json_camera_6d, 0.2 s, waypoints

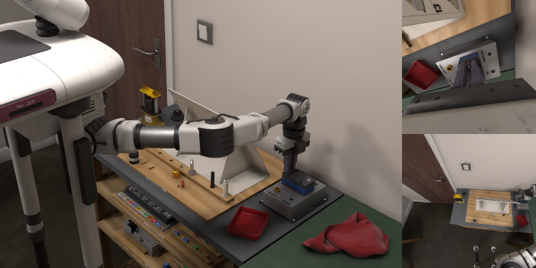R 286 108 1643, -1 87 50, 82 -28 50, 12. Base. Camera 1018, 0 -87 -50
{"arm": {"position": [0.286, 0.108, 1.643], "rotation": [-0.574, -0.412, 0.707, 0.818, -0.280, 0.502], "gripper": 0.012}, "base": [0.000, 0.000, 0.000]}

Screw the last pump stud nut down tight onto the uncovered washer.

{"arm": {"position": [0.286, 0.109, 1.643], "rotation": [-0.456, -0.447, 0.769, 0.890, -0.221, 0.400], "gripper": 0.000}, "base": [0.000, 0.000, 0.000]}
